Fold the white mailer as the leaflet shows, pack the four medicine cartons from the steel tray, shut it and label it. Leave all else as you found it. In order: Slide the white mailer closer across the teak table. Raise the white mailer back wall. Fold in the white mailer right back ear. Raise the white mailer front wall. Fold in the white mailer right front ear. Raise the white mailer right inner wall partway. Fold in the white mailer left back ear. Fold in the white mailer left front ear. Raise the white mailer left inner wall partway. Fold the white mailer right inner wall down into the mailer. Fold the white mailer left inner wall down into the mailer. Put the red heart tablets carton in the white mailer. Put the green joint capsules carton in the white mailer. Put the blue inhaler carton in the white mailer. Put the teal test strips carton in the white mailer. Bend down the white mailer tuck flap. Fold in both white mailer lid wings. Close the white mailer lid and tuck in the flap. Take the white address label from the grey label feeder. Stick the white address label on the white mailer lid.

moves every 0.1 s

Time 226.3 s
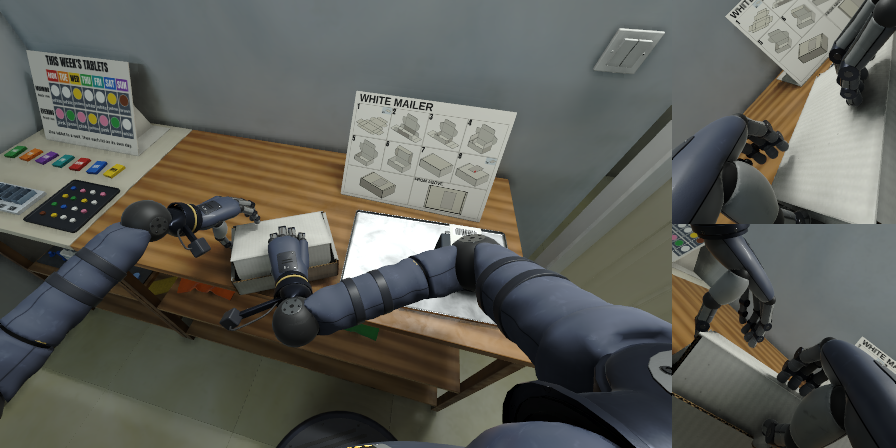C550 R469633339487584553481445582040t515522624i521577625m504577625r488576621l472574609e558602317 L443634358514597519442524422066t514493624i521412626m504413625r487412622l473415610e386598261 E486550

R502513493484500496500t500499500i500499500m500499500 Lt502501501l499496499
R502514494484500496500t499496500i500501500m500500499r500501500l500501500 Ll499496499
R501513497486500497500t500494500i500503500m500502500r500503500l500503500e500499501
R500511500488500497500t500494500i500504500m500502500r500504500l500505500
R499507502492500498500i500503500m500502500r500504500 Lt502502500
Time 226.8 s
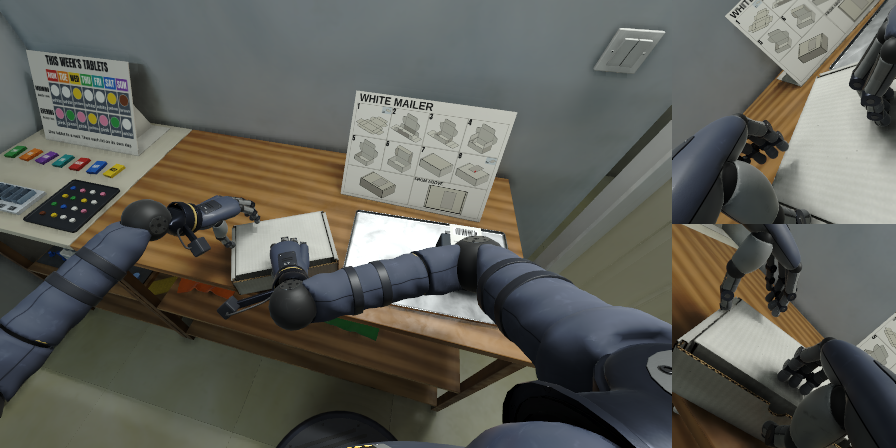C550 R470639335493595529478470593047t515518624i521579625m504581625r488578621l472577609e558603316 L443634358514597519442523422066t515493625i521412626m504413625r487412622l472410609e386598261 E486550

Rr500502500
Ri500500499
Ri500499500 Lt502503499
hold
hold
R501488507m500501501 L499491500
